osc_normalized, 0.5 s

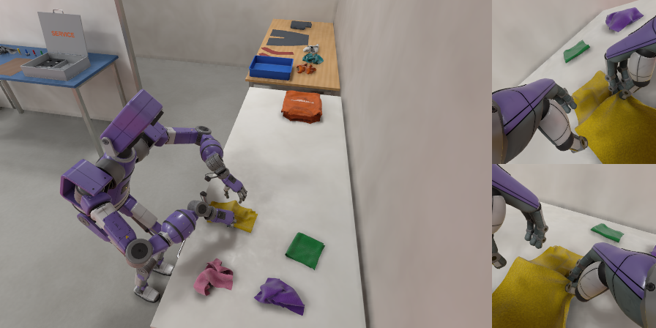R 540 84 829, -2 38 -92, 98 19 6, 0, tips 19 41 123, 23 56 126, 5 54 125, -13 48 122. L 525 193 865, 1 0 -100, -100 5 -1, 56, tips 15 -11 124, 21 -82 125, 4 -82 125, -13 -83 121. Base. Camera 897 -719 1956, -24 71 -66, 94 34 2

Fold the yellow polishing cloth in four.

[-0.002, -0.001, 0.006, 0.057, -0.002, 0.011, 1.00, 0.000, 0.000, 0.000, 0.000, 0.000, 0.000, 0.000, 0.000, 0.000, 0.000, 0.000, 0.000, 0.007, -0.065, -0.009, 0.000, 0.000, 0.000, -0.16, 0.000, 0.000, 0.000, 0.000, 0.000, 0.000, 0.000, 0.000, 0.000, 0.000, 0.000, 0.000, 0.000, 0.000, 0.000]
